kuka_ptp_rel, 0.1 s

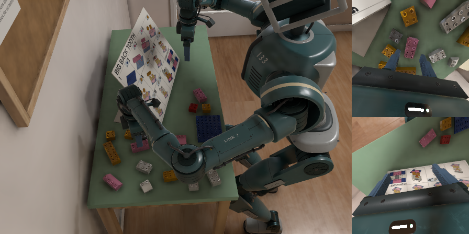R joints 74 48 -55 123 -87 115 -108, 366 -199 903, 0 0 -100, 0 100 0, 110. L joints 78 35 -80 87 80 -93 75, 514 172 784, 0 1 -100, -40 92 1, 52. Torso joints 256. Base. Camera 268 843 1694, 10 -65 -76, -99 -12 -3

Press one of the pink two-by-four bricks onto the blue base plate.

; hold
